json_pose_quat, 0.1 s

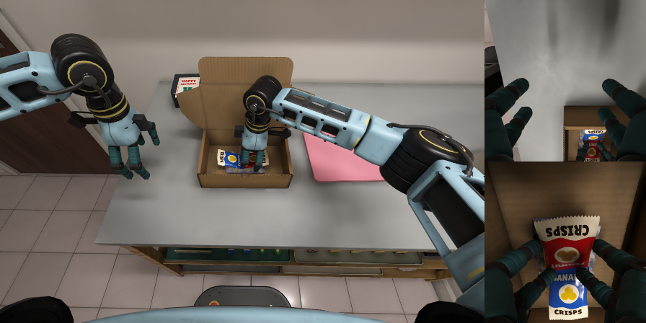R 500 -18 834, 1 9 -100, -100 0 -1, 53, tips 19 -33 133, 19 36 133, -19 20 132, -19 -19 131. L 414 233 950, 0 -1 -100, 100 0 0, 78, tips 19 48 131, 19 -47 131, -19 -47 131, -19 47 131. Base. Head 1 55. Camera 126 2 1342, 58 0 -82, 1 -100 0
{"right": {"position": [0.500, -0.018, 0.834], "rotation": [0.036, -0.705, 0.708, 0.032], "gripper": 0.053, "thumb": [0.019, -0.033, 0.133], "index": [0.019, 0.036, 0.133], "middle": [-0.019, 0.020, 0.132], "ring": [-0.019, -0.019, 0.131]}, "left": {"position": [0.414, 0.233, 0.950], "rotation": [0.003, 0.706, 0.708, -0.002], "gripper": 0.078, "thumb": [0.019, 0.048, 0.131], "index": [0.019, -0.047, 0.131], "middle": [-0.019, -0.047, 0.131], "ring": [-0.019, 0.047, 0.131]}, "base": [0.000, 0.000, 0.000], "head": [0.010, 0.954]}

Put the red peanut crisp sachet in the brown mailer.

{"right": {"position": [0.500, -0.018, 0.833], "rotation": [0.035, -0.706, 0.707, 0.032], "gripper": 0.066, "thumb": [0.019, -0.042, 0.133], "index": [0.019, 0.040, 0.133], "middle": [-0.019, 0.021, 0.132], "ring": [-0.019, -0.019, 0.132]}, "left": {"rotation": [0.003, 0.706, 0.708, -0.001], "gripper": 0.079, "thumb": [0.019, 0.047, 0.131], "middle": [-0.019, -0.048, 0.131], "ring": [-0.019, 0.047, 0.132]}, "base": [0.000, 0.000, -0.001]}
